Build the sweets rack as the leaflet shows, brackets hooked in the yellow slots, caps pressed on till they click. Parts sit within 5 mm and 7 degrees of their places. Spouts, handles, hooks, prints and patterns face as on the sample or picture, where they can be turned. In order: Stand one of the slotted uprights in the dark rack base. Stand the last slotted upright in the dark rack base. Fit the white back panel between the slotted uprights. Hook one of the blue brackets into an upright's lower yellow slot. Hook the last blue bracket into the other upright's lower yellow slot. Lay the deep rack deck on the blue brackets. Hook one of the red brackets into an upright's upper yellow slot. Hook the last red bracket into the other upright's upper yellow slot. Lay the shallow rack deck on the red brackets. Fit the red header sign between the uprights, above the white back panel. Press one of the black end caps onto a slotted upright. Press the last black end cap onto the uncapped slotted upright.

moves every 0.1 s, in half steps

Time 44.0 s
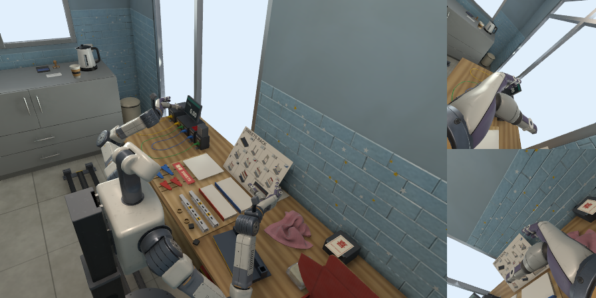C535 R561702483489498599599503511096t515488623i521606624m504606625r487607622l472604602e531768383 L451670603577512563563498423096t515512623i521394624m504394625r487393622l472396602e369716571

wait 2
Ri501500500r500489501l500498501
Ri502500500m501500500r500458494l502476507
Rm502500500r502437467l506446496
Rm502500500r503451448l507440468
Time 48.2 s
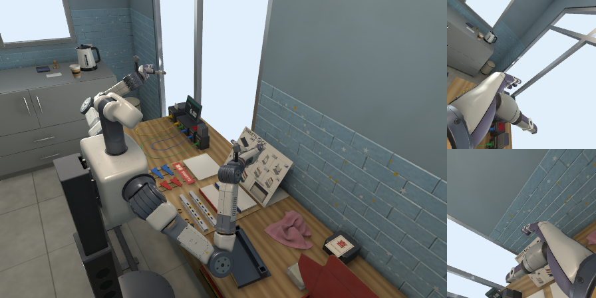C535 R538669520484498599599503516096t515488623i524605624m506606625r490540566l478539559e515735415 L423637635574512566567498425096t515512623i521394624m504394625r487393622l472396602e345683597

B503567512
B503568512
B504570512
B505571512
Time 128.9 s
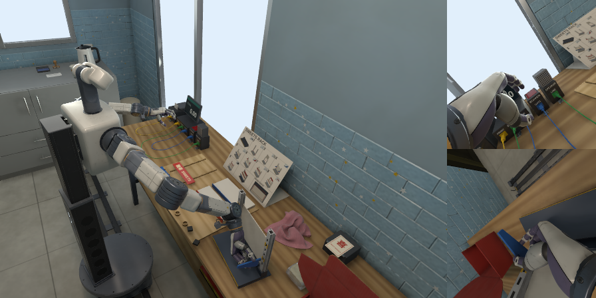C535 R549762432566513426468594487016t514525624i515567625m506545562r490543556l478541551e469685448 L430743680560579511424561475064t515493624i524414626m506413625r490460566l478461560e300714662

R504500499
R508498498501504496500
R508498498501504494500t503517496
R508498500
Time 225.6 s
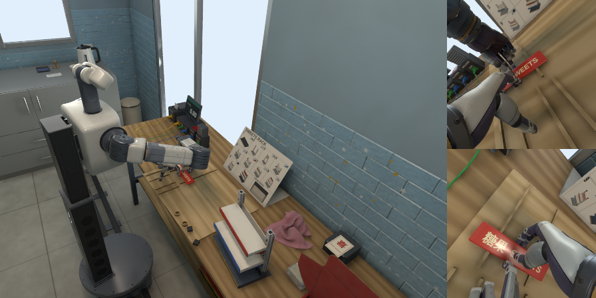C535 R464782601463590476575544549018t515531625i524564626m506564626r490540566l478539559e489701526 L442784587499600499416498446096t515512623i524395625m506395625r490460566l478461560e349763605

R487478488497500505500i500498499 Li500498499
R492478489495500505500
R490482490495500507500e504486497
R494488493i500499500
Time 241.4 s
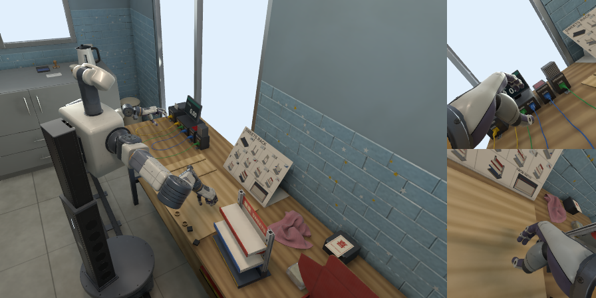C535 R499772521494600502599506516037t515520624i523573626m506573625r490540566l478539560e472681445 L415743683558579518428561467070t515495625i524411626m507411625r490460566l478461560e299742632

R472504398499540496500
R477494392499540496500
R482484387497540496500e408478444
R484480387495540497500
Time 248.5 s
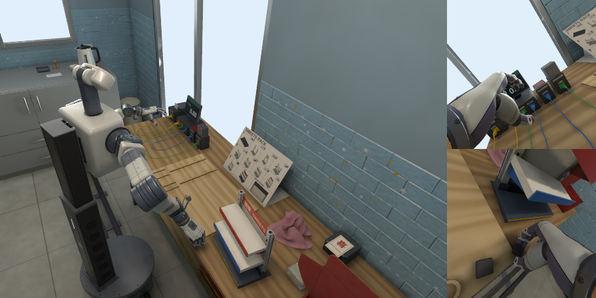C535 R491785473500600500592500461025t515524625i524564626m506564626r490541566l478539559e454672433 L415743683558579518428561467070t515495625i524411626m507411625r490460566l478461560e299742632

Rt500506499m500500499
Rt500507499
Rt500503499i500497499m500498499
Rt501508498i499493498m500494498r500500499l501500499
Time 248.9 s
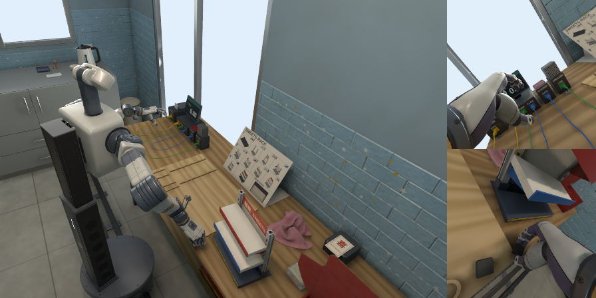C535 R491785473500600500592500461023t515526624i524565626m507565625r490541566l478539559e454672433 L415743683558579518428561467070t515495625i524411626m507411625r490460566l478461560e299742632

Rt502515496i499490497m499491497r500500497l501500497
Rt502520494i499489497m499490496
Rr500500497l501500497
Rr500500497
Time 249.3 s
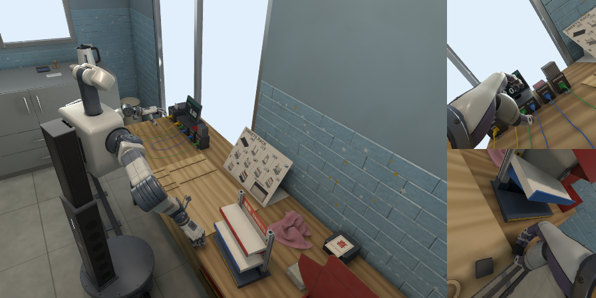C535 R491785473500600500592500461021t515527624i524563625m506563625r491540562l479539556e454672433 L415743683558579518428561467070t515495625i524411626m507411625r490460566l478461560e299742632

Rl500500498
Rr499500497l500500498
hold
R500498500r500501497l500501498
R500478500
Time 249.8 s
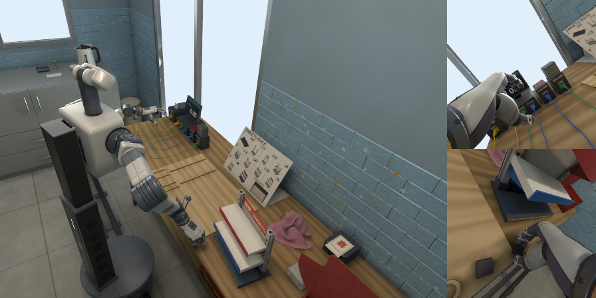C535 R491785473500600500592500461020t515527624i524563625m506563625r490540559l479540553e454672433 L415743683558579518428561467070t515495625i524411626m507411625r490460566l478461560e299742632

R502452500498500500500
R507424494495496505500i498490497m500492497r500501498l500501499
R514404487490492510500
R524396479483488518500
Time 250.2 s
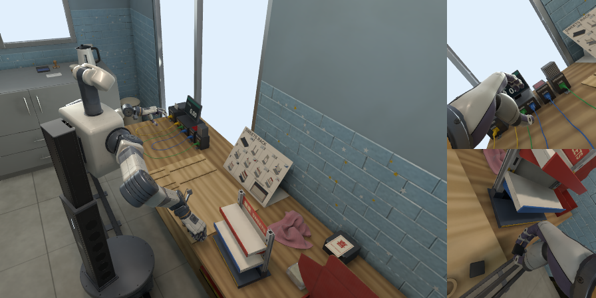C535 R492771471496600497593502463020t515527624i524563625m506563625r490542557l478541552e445662431 L415743683558579519428561467070t515495625i524411626m507411625r490460566l478461560e299742632

R533398475480486523500r499501499l500501499
R541400473479484525500e482422520
R543400472481482525500e485430524
R547404470485482524500e487438523
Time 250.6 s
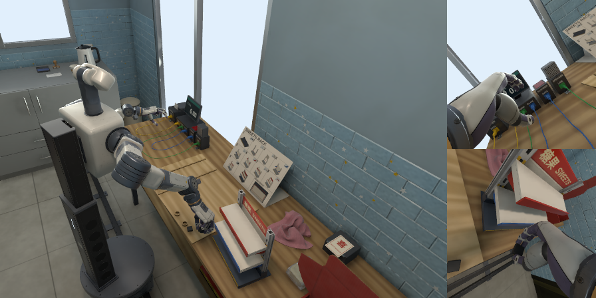C535 R499751465481596481595513472020t515528624i524563625m506563625r490543556l478542551e441646435 L415743683558579519428561467070t515495625i524411626m507411625r490460566l478461560e299742632

R551406469488480521500
R558408467492480518500
R562414466497478515500
R570420463501478512500
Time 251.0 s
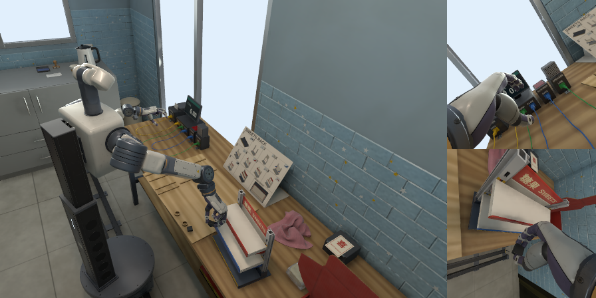C535 R510732458472592472596524484020t515528624i524563625m506563625r490543556l478542551e439637439 L415743683558579518428561467070t515495625i524411626m507411625r490460566l478461560e299742632

R574426462504476507500e501508496
R578434461509476504500
R584438460514474499500
R589442459515474495500
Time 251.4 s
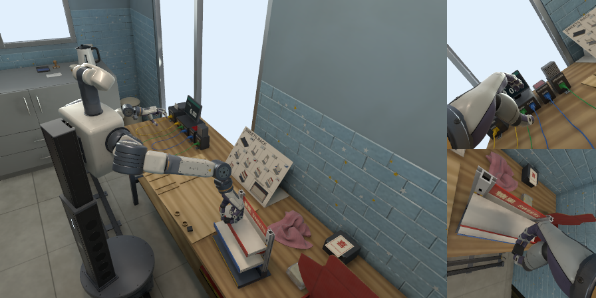C535 R526718451474593473596528502020t515528624i524563625m506563625r490543556l478542551e440641437 L415743683558579518428561467070t515495625i524411626m507411625r490460566l478461560e299742632

R592450460519472492500
R592460462520472490500
R592468462523474485500
R588474463523476481500
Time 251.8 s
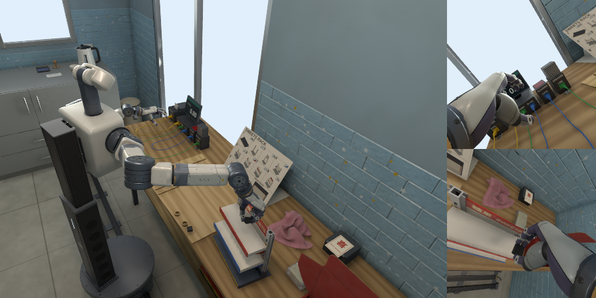C535 R544709443485597484595519523020t515528624i524563625m506563625r490543556l478542551e448653435 L415743683558579518428561467070t515495625i524411626m507411625r490460566l478461560e299742632

R585478466525476481500
R577484469521478481500
R568494473519482484500
R545514482512488489500
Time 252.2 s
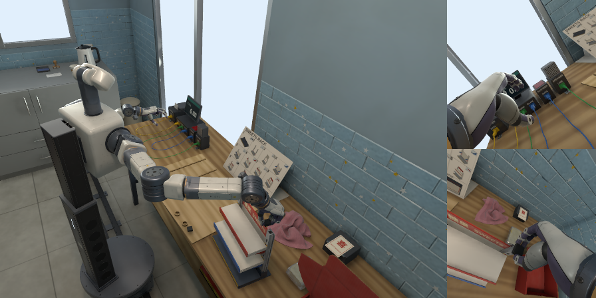C535 R561706438498600498592502539020t515528624i524563625m506563625r490543556l478542551e461666438 L415743683558579518428561467070t515495625i524411626m507411625r490460566l478461560e299742632

R522530489505494495500
R507526494
R499510496500500498500
hold
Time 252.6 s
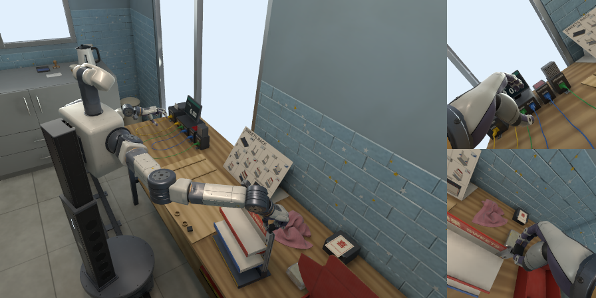C535 R564710436501600501591499542020t515528624i524563625m506563625r490543556l478542551e464669439 L415743683558579518428561467070t515495625i524411626m507411625r490460566l478461560e299742632

hold
hold
R502502500
R502506502498500500500
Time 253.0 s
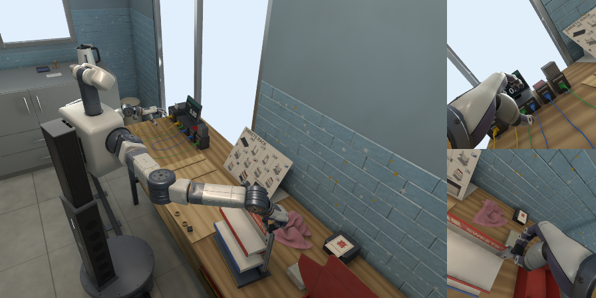C535 R564710436501600501591499542020t515528624i524563625m506563625r490543556l478542551e463669439 L415743683558579518428561467070t515495625i524411626m507411625r490460566l478461560e299742632

R502510502
R503512504
R502512502498498500500
R502514502
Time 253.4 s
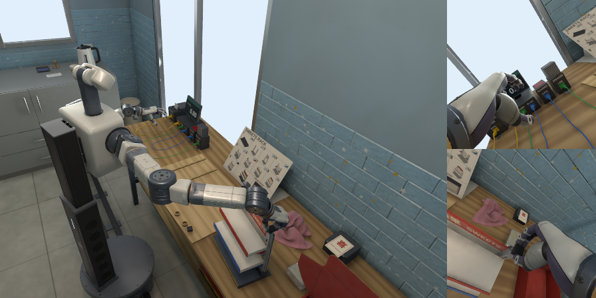C535 R564713437501600499590500543020t515528624i524563625m506563625r490543556l478542551e464669439 L415743683558579518428561467070t515495625i524411626m507411625r490460566l478461560e299742632

R500514500
R500512500
R500510500
R500508500
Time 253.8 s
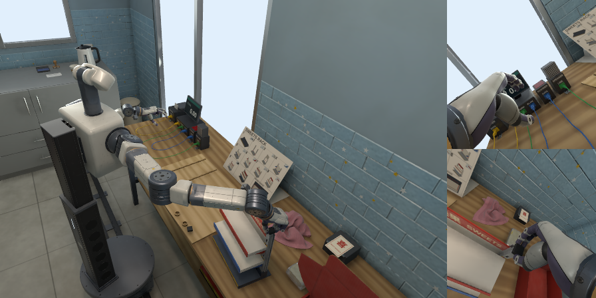C535 R564715437501600499590500543020t515528624i524563625m506563625r490543556l478542551e464670439 L415743683558579518428561467070t515495625i524411626m507411625r490460566l478461560e299742632

hold
hold
Rt503521493i498488496m499491496
R500506500t505536485i497481493m499484493r500500501l501500501
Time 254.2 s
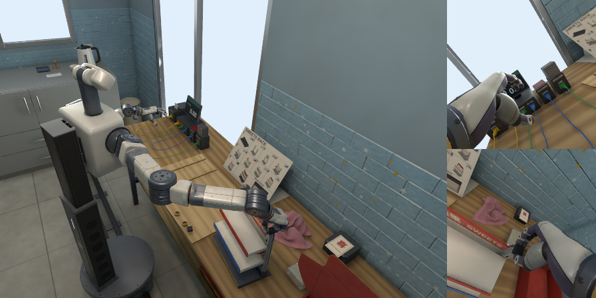C535 R564715437501600499590500543020t515528624i524563625m506563625r490543556l478542551e464670439 L415743683558579518428561467070t515495625i524411626m507411625r490460566l478461560e299742632

R500510500t507548474i496474488m499477488
R500514500t507548473m499476488
R500518498500500502500i497473488r500501499
R502522498l500500499
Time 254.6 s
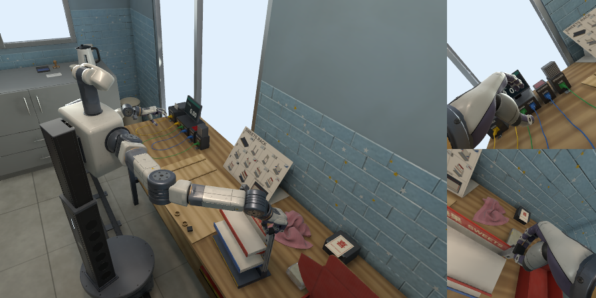C535 R564716437501600500590499543019t514529624i521564625m503562625r490543556l479542552e464670439 L415743683558579518428561467070t515495625i524411626m507411625r490460566l478461560e299742632

R502528498
R502532498
R504536497
R504540497
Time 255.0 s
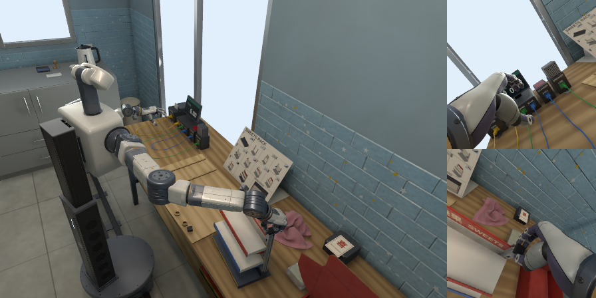C535 R564716437502600500591498542018t514529624i522564625m503563625r490543556l478542551e464671439 L414743683559579518428561467070t515495625i524411626m507411625r490460566l478461560e299742632

R505506497498500502500
hold
hold
hold
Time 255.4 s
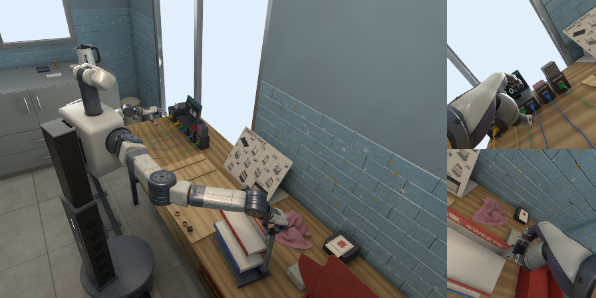C535 R564716437501600500591499542019t515529624i522563625m503562625r490543556l478542551e463670439 L415743683558579518428561467070t515495625i524411626m507411625r490460566l478461560e299742632

hold
hold
hold
hold
R502502498500500500500
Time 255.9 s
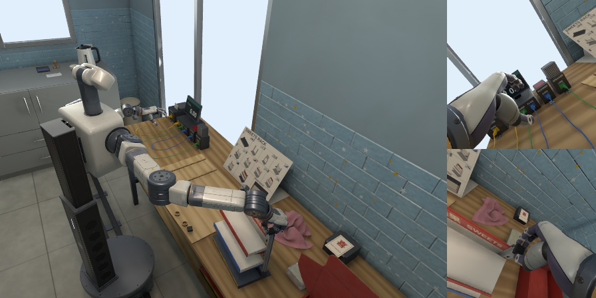C535 R564716437502600500591499542019t515529624i522563625m503563625r490543556l478542551e463670439 L415743683558579518428561467070t515495625i524411626m507411625r490460566l478461560e299742632

hold
hold
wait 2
R500500500
hold
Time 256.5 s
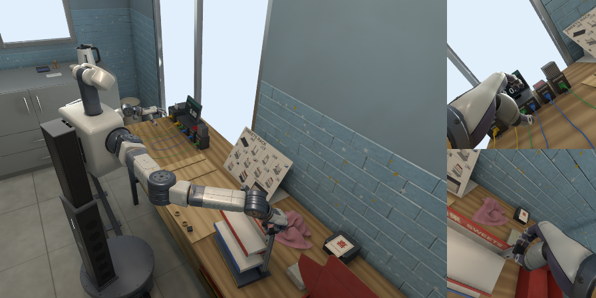C535 R564716437502600500591499542019t515529624i522563625m503562625r490543556l478542551e463670439 L415743683558579518428561467070t515495625i524411626m507411625r490460566l478461560e299742632

hold
hold
Rt505541480i498479491m502480489
Rt502517495i500492498m501492497
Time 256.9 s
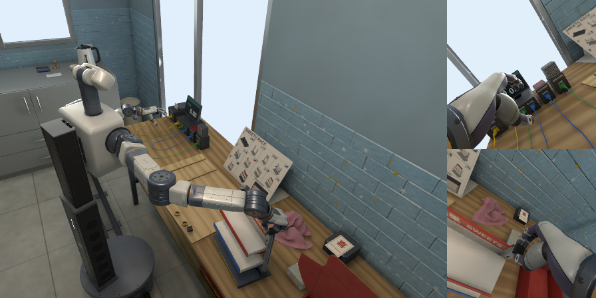C535 R564716437502600500591499542019t515529624i522564625m505563625r490543556l478542551e463670439 L415743683558579518428561467070t515495625i524411626m507411625r490460566l478461560e299742632

Rt500499500i500501500m499501500
Rt500497500i500503500m498503500
Rt500496500i499505500m499505500
Rt500491500i500510500m501511500r500500503l500499501
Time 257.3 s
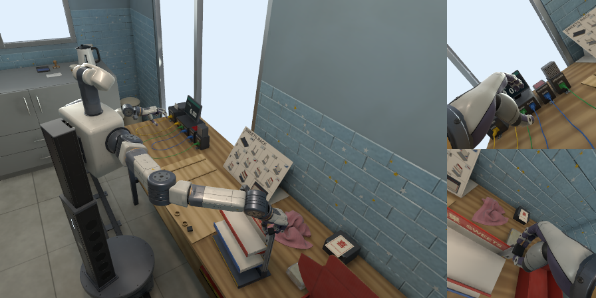C535 R564716437502600500591499542028t515524624i522568625m503567625r490543556l478542551e463670439 L415743683558579518428561467070t515495625i524411626m507411625r490460566l478461560e299742632

Rt500493500i501507500m502508500r500498506l501498505
Rt500497500i501503500m502504500r500499504l500498504
Rm502500500r500498505l501498504
Rt500501500r500499504l500499504
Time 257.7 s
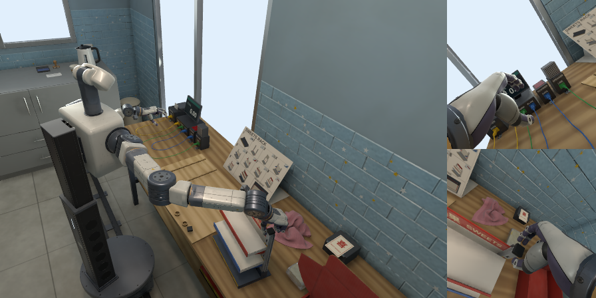C535 R564716437502600500591499542039t515519624i523573626m506573625r490541563l479539556e463670439 L415743683558579518428561467070t515495625i524411626m507411625r490460566l478461560e299742632

R500498500t500501500r500498503
R500482500498500502500r500500502l501500502
R496462503499498504500r500500502l501500502
R477456515499490504500
